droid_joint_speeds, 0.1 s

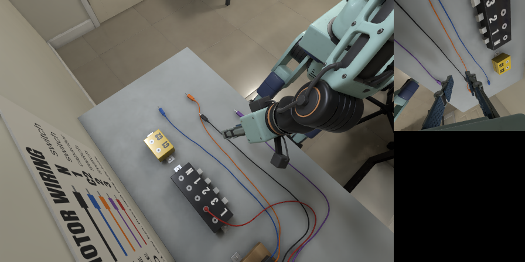R joints -8 30 5 115 -39 44 -32, 478 -19 105, 7 -39 -92, 96 -24 17, 38. Torso joints 355. Camera 691 84 620, -24 -31 -92, -76 65 -2

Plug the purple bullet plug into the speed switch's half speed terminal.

[-0.48, 0.14, -0.21, 0.27, -0.54, 0.24, 0.46, 0.73, 0.000]
